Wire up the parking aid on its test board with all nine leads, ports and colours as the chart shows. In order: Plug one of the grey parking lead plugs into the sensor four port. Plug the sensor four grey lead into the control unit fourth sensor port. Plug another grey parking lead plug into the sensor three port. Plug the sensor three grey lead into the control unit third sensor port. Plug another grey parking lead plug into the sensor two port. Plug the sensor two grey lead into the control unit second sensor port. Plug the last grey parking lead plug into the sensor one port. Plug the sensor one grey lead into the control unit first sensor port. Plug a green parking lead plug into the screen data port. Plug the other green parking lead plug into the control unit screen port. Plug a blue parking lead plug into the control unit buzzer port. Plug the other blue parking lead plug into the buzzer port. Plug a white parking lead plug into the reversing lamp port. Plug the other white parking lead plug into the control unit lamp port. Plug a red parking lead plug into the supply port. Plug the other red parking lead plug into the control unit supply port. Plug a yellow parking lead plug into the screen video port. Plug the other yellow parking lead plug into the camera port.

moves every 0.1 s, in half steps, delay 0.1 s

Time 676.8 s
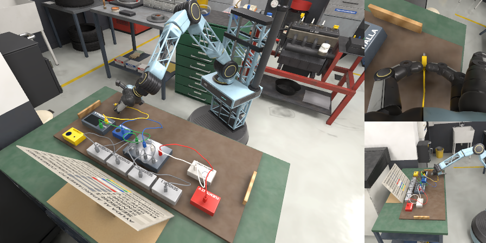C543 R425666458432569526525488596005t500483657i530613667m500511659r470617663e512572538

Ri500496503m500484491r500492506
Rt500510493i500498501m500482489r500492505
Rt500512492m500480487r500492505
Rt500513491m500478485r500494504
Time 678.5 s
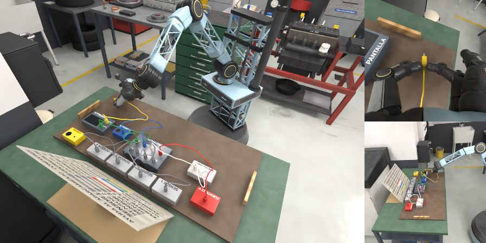C543 R425657458432569526525488596006t500482657i530593677m500511660r470594677e515569540

hold
R493484493488504498500
R485468483476510496500
R476450477462516495500t500506496m500489494
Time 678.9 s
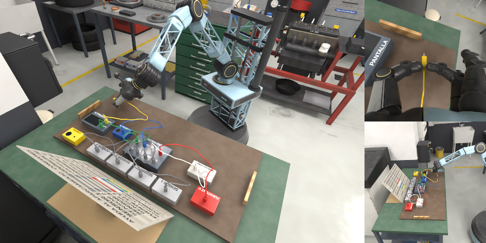C543 R424654457434571523528495596006t500482657i530594677m500511660r470594677e515568542

R469444470455520492500t500508495m500487493r500500499
R464434461449524489500t500510494m500485491
R459434456445526488500t500511493m500483489
R458438450444528486500t500513492m500481488r500501500
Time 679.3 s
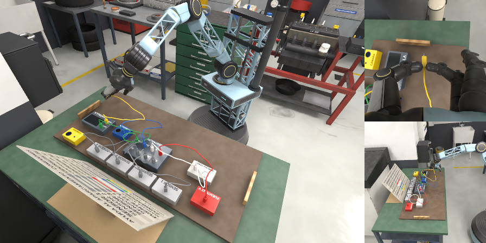C543 R418643450440580510542521588005t500482657i530594677m500511659r470594676e513569544

R458440450444530484500t500514491m500478486e464528506
R457446444447530480500e458536497
R458452442447530478500t500516491m500477486e458542486
R459458434447532476500e460548475
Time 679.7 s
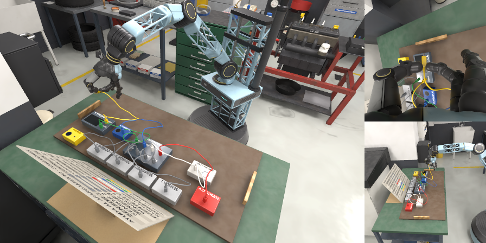C543 R410631438451586489563544564005t500482657i530594677m500511660r470595676e507574545

R460466428450532475500e460558464
R461476422450532473500
R462486418452530471500
R463496420455530470500
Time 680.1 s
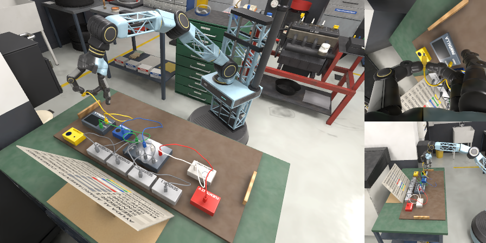C543 R402625423463587469584546530005t500483658i530594677m500511660r470595676e498586536

R467504425459528470500
R474510439466524474500
R484516452473518479500m500474483
R489518461478514484500
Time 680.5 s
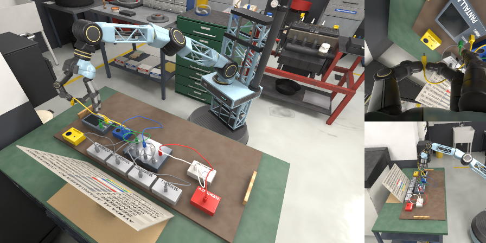C543 R396626408474583451596530500005t500483658i530594677m500511660r470595676e493606518

R488516465480514484500
R489528459479514480500
R490558454474518473500
R492578456473520471500
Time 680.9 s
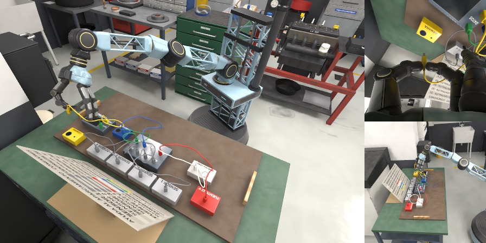C543 R395633399481578441598514486005t500483658i530594677m500511660r470595676e492617510

R493576468476516475500
R500568476485510483500
R500554488492504490500
R498536498
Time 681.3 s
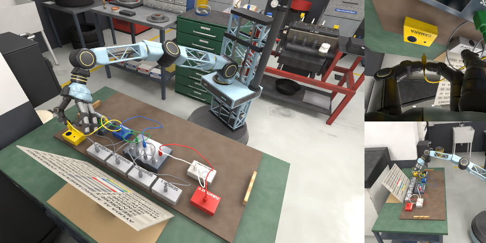C543 R394646394485574434597499477005t500483658i530594677m500511660r470595676e487619518

R500518498498500500500m500475483
R502506498t500513493i500498501m500480488r500498501
Rt500509495i500496501m500485492r500496502
Rt500508496i500498501m500487493r500498501
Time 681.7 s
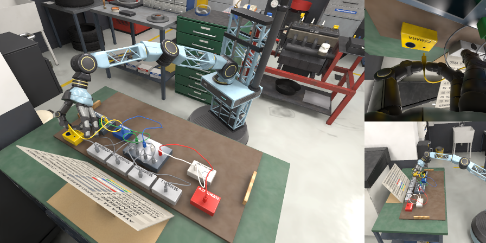C543 R394649394485573433597498476005t500483658i530592677m500510661r470593677e485619521

Ri500501500
Ri500502499r500502499
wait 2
R500506502494500499500
R501512506488500498500
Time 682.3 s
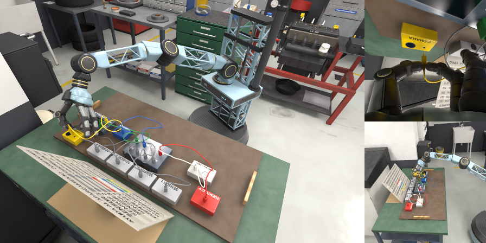C543 R394649394485573433597498477005t500483658i530593677m500510661r470594677e484619522

R498514510490500498500t500509495i500501500m500486492
R501512504t500511494m500483490
R502514498t500509495m500487492
R500514500
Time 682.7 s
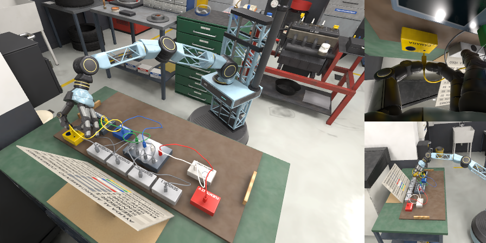C543 R394652395486569429597496477005t500483658i530594677m500510661r470594677e482618529

R498510502498500500500e492512509
R500510500e493510507
R500510500m500486492e493506503
R500508500t500511494m500483490
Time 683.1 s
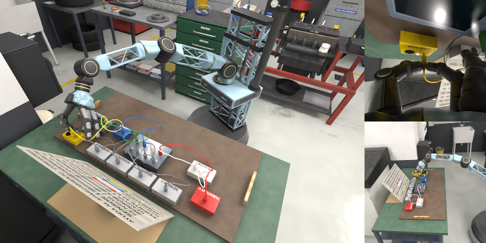C543 R394654395486568428597496477005t500483658i530594677m500510660r470594677e480619530

R500508500t500513493m500481488
Rt500514492m500479486
Rt500515491m500476485
Rt500517490m500474483
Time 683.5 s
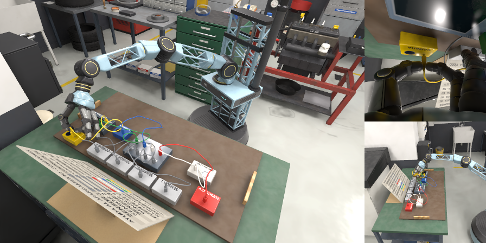C543 R394654395486568428597496477004t500483658i530594677m500510660r470594677e480619530

Ri500505497r500506497
Ri500515492r500515492
Ri500515492m500474482r500515492
Ri500514491r500514491
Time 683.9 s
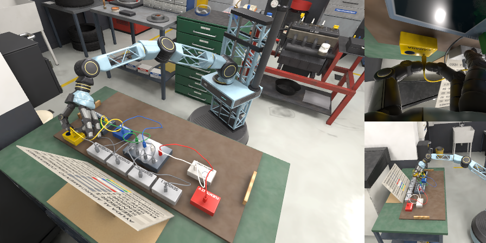C543 R394654395486568428597496477004t500483659i530606671m500510661r470606671e480619530

Ri500514490r500514490
Ri500514490r500514490
Ri500510492r500510492
Ri500507494r500507494
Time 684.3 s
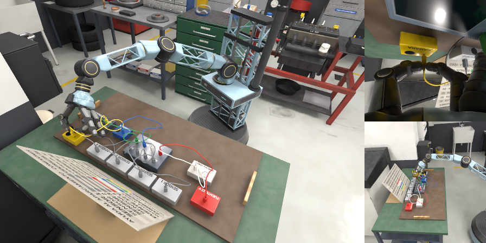C543 R394654395486568428597496477004t500483659i530621660m500510661r470622660e480619530

Ri500504496r500504496
hold
hold
R500510498
R500512498
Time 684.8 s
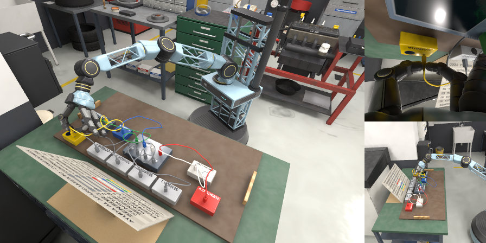C543 R394654395486568428597496477004t500483659i530624658m500510661r470624657e480619530

R500516498
R501520496
R499522496
R499524496
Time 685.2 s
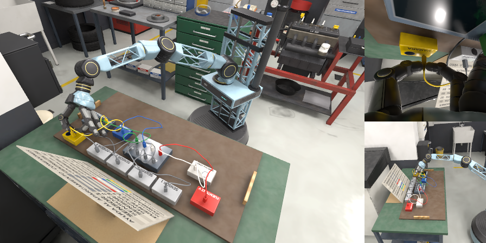C543 R394654395486568428597496477004t500483658i530624658m500510661r470625657e480619531

hold
R500516498
hold
hold
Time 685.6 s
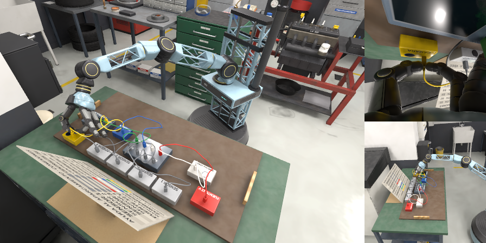C543 R394655395486568428597496477004t500483658i530624658m500510661r470625657e480619531

hold
hold
Re504496491
Re511486486
Re511486486
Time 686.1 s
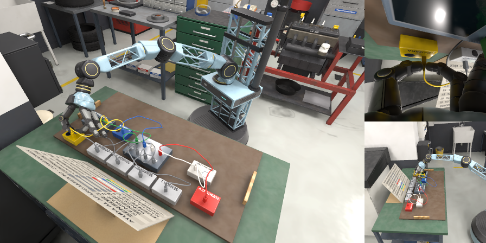C543 R394655395486568428597496477004t500483658i530624658m500510661r470625657e480619531

Re511486484
R500518498e511486484
Re513488484
Re511490484
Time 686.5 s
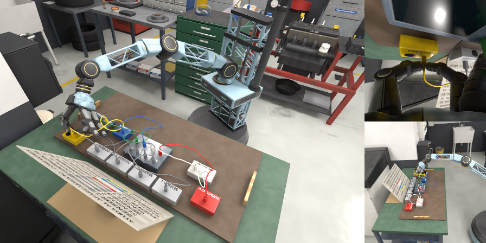C543 R394655395486568428597496477004t500483658i530624657m500510661r470625657e484614528

R501518496502500498500e511492482
Re511492482
Re511494482
R498518498e514494480
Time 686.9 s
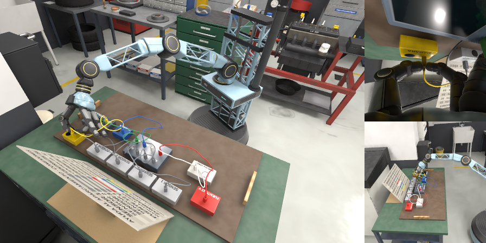C543 R394655395486568428597495477004t500483658i530624657m500510661r470625657e486611525

Rt500505498i500502498m500485491r500501499e514494480
R498512498t500500499m500506499
R498506498t500496500m500511499
Rt500491500i500503497m500516499
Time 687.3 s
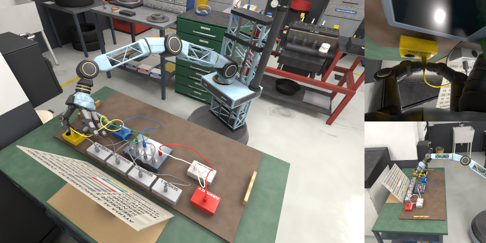C543 R394657395486569429597495477009t500482658i530624658m500514659r470624658e488610523

R502494498t500490500i500502498m500511500
R504482513t500495500m500503501
R505464527t500499500
R508436546t500501500
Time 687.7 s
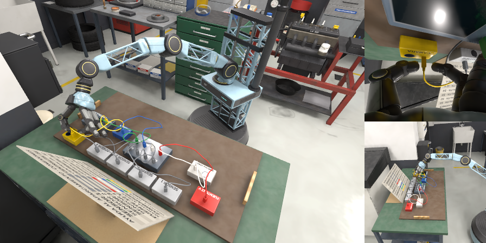C543 R394653397486569429597495477026t500474658i530623659m500524660r470624658e489607525

R512420557m500499500
R512406571i500504496m500499500
R515400578
R534398573i500505495
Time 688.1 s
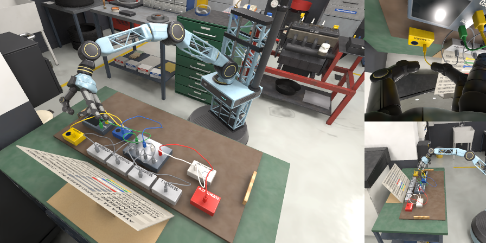C543 R397635410486568428597496476024t500475658i530623659m500522660r470624658e493592537

R558402561
R585418548502500498500e559410567
R599440538502502500500i500503497e564414572
R606460533502504500500i500502498e576416566
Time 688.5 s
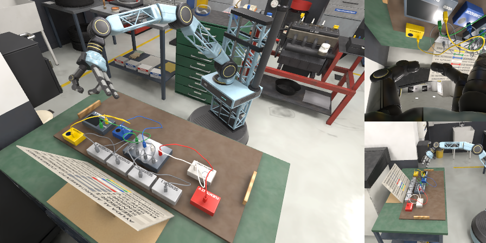C543 R412618421485569429597496475024t500475658i530624657m500522660r470624658e505573552

R610474532504504501500e588416554
R610486532504506501500e594422543
R600496530504506501500i500502498e596432529
R592500531504506499500e598442517
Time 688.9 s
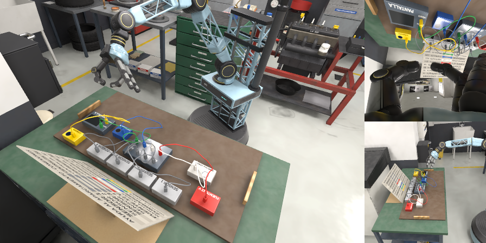C543 R432614427481569430596497471024t500475658i530624658m500522660r470624658e520560560

R590504528502506498500e602448510
R596512529502506500500e603452512
R600520530504504501500e605458513
R604534533504504501500e603464514
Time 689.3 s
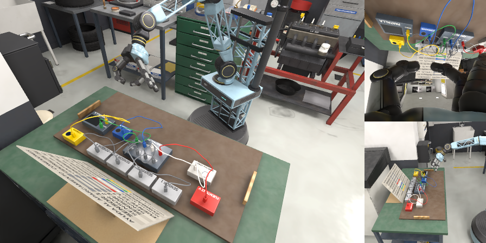C543 R454617433477570432594499466024t500475658i530623658m500522660r470624658e547546564

R606548533502504500500e601470514
R596558531502504500500
R581558524
R558552518
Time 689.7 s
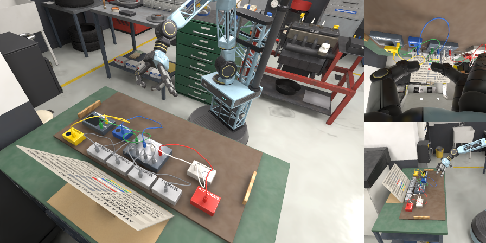C543 R472626439474570433593499464024t500475658i530623658m500522660r470624658e562542566

R540540513
R521524508
hold
R500500500
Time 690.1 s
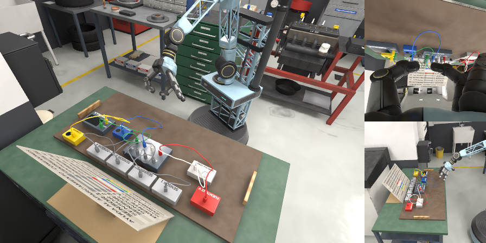C543 R479633441475570434593499464024t500475658i530623658m500522660r470624658e568541567

hold
hold
R500500500
hold
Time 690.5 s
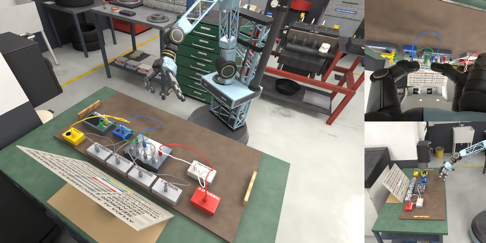C543 R479633441475571434593499464024t500475658i530623658m500522660r470624658e568541567

hold
hold
hold
hold
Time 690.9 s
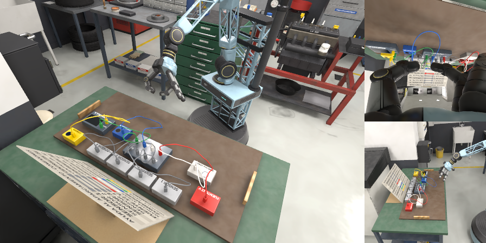C543 R479633441475571434593499464024t500475658i530623658m500522660r470624658e568541567

hold
hold
hold
hold
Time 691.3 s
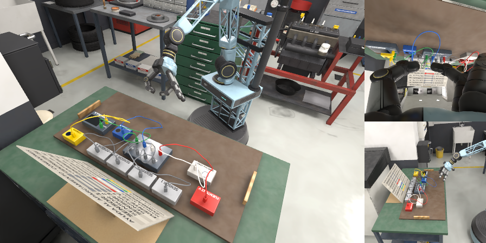C543 R479633441475571434593499464024t500475658i530623658m500522660r470624658e568541567

done
